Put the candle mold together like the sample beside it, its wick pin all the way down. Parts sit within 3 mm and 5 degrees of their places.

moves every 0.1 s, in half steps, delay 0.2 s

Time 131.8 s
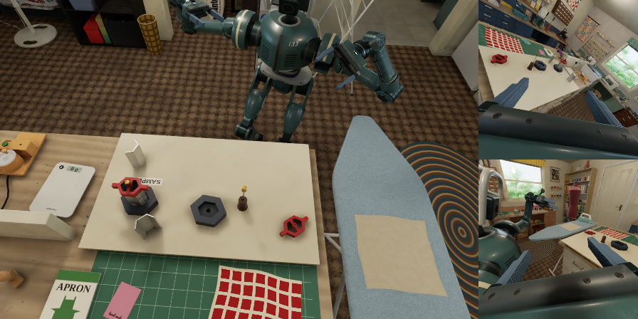C557 R476659525574512434438476425110e437712609 L578655442419523445441459570110e666704475

hold
R500496500 L500496500
R500488500e500488500 L500488500e500488500
R500476500e500476500 L500476500e501474502
R500464500e500464500 L500464500e501462502
R500454500e500454500 L500454500e496456495
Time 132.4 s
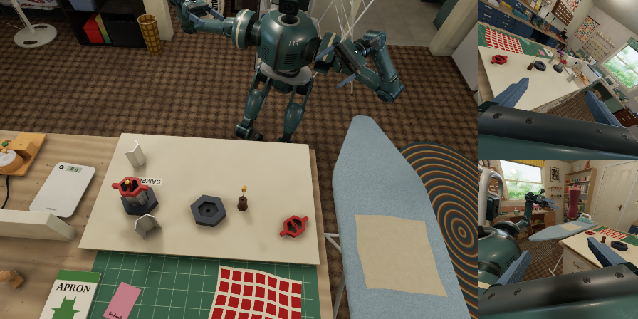C557 R476657525574512434438476425110e437711609 L578654442419523445441459570110e666703474

R500446500e498446501 L500446500e493452492
R500450500e498452501 L500450500e493454494
R500458500e500460500 L500458500e499460498
R500458500e500458500 L500458500e500458500
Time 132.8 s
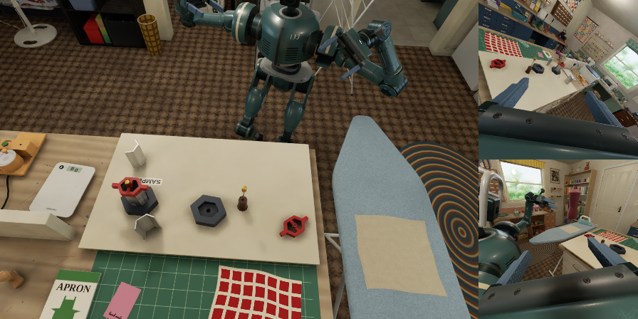C557 R476647525574512434438476425110e437701609 L578644442419523445441459570110e665694474

R500460500e500460500 L500458500e501458502
R500462500e500462500 L500462500e503460501
R500466500e500466500 L500468500e501466502
R500466500e500466500 L500466500e501466502
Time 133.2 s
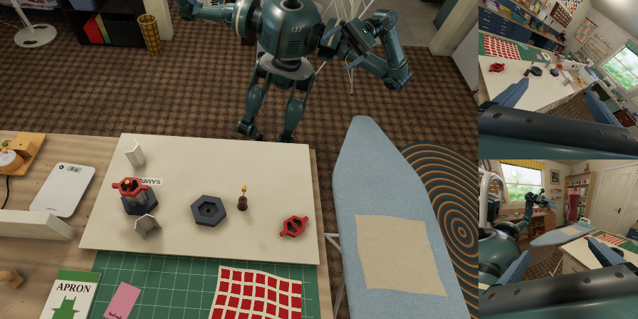C557 R476639525574512434438476425110e437692609 L578635442419523445441459570110e665685473

R500462500e500462500 L500462500e499462498
R500464500e500464500 L500464500e500464500
R500464500e500466500 L500466500e500466500
R500464500e500466500 L500464500e500464500
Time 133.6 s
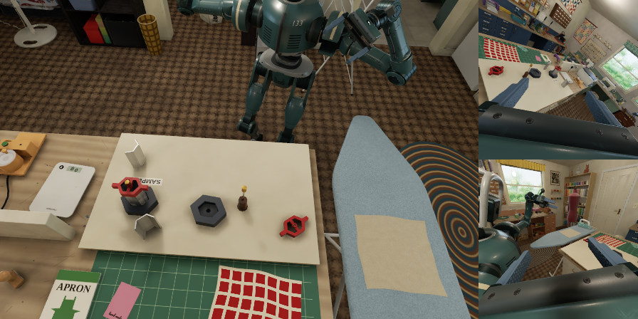C557 R476631525574512434438476425110e437685609 L578628442419523445441459570110e665678473

R500466500e500466500 L500464500e501464502
R500464500e500464500 L500462500e500462500
R500464500e500464500 L500464500e500464500
R500464500e500464500 L500464500e500464500
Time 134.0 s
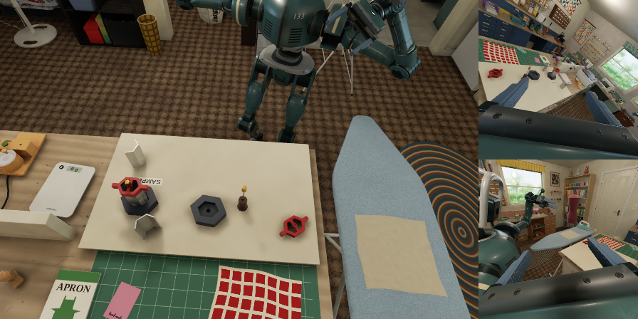C557 R476625525574512434438476425110e437677609 L578621442419523445441459570110e665670473

R500466500e500466500 L500468500e501466502
R500472500e503472501 L500474500e507468506
R500484500e503482501 L500484500e509478512
hold
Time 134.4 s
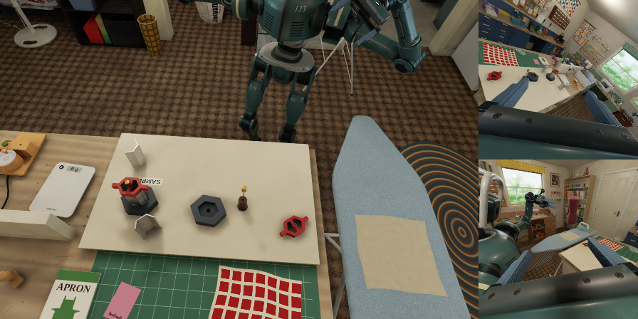C557 R476617525574512434438476425110e437670609 L578613442419523445441459570110e665663473

hold
hold
hold
hold
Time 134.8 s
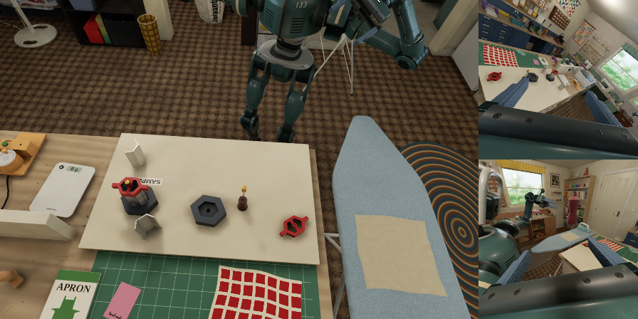C557 R476616525574512434438476425110e437668609 L578612442419523445441459570110e666660475

B503500498
B511498491
B522496482
B535494471
B546492463
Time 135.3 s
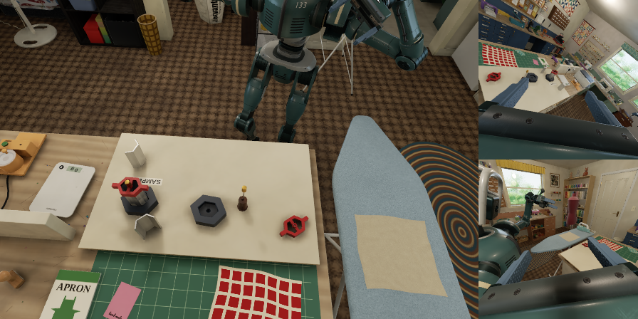C557 R475615525574512434437476426110e437668609 L577612441419523446442459570110e665660473

B555490455
L496500497 B560489451
B565487447
B566487445
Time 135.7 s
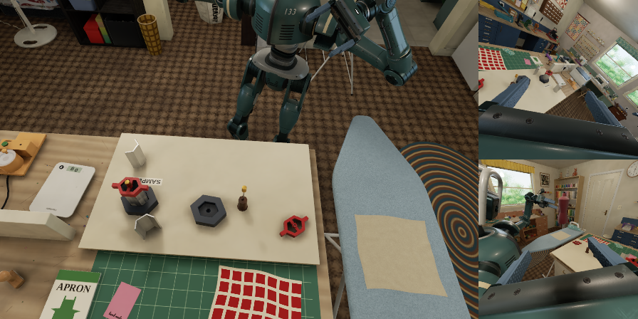C557 R461615519567512427430476433110e431668607 L553612426414523454449459576110e644660449

B566487445
B563488448
B559488452
B551490458
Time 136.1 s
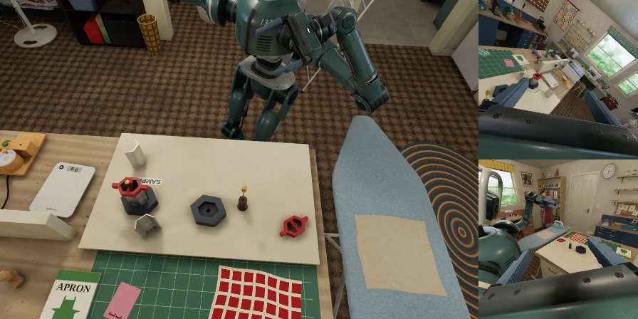C557 R438616514554512417420476444110e422668605 L514612407408523468461459583110e608660416

B542492465
B532495473
B519497483
hold
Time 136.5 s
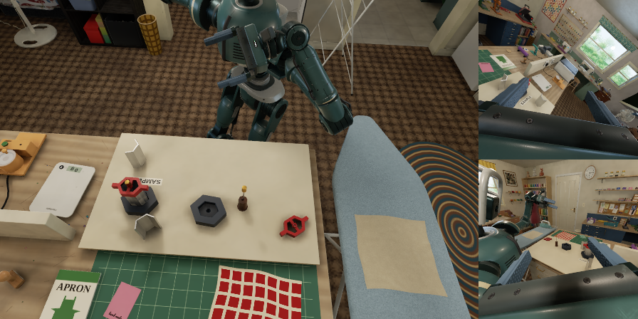C557 R419616512544512411414476455110e415668605 L481612397405523480472459587110e575660394

hold
hold
hold
hold
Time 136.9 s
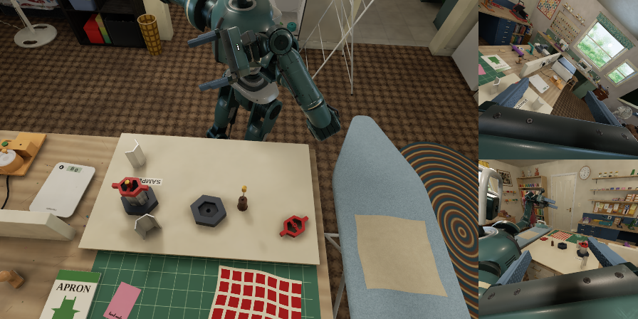C557 R414616513541512410413476457110e413668605 L473612396404523483475459588110e568660389

hold
hold
E503501
E521505
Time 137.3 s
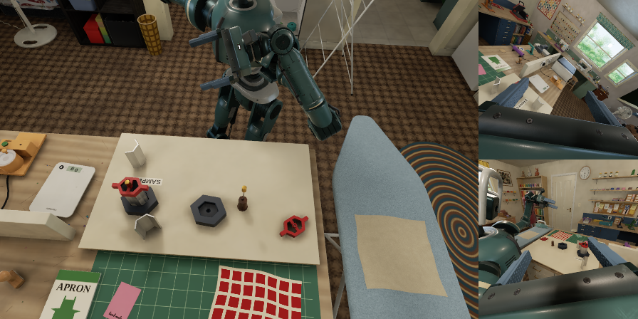C557 R415616513541512410413476457110e414668605 L474612396404523483475459588110e568660389

E552513
E585521
E607527
E609527
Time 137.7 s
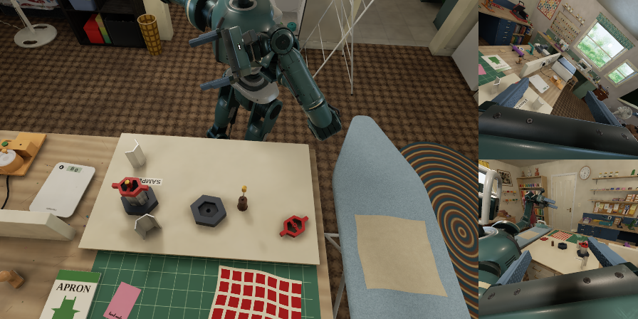C557 R415616513541512410413476457110e413668605 L474612396404523483475459588110e568660389

E589522
hold
hold
hold
